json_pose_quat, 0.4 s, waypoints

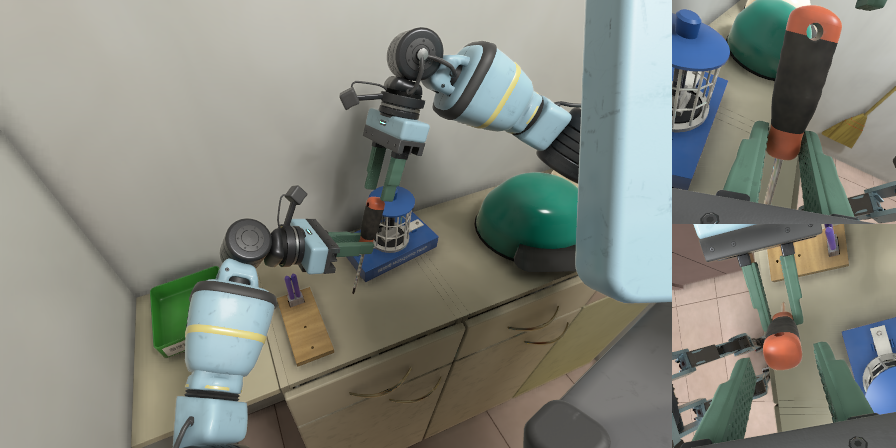R 534 1 299, -16 41 -90, 96 -14 -24, 46. L 517 52 207, -23 -90 -36, -96 15 24, 25. Base. Camera 168 308 690, 61 -36 -71, -56 -83 -6
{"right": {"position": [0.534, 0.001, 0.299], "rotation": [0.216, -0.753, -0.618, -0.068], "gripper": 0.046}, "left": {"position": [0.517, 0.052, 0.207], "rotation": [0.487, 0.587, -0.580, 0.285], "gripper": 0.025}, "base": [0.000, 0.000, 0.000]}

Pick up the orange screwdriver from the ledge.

{"right": {"position": [0.522, 0.030, 0.235], "rotation": [0.214, -0.754, -0.618, -0.065]}, "left": {"rotation": [0.488, 0.588, -0.579, 0.285], "gripper": 0.000}}
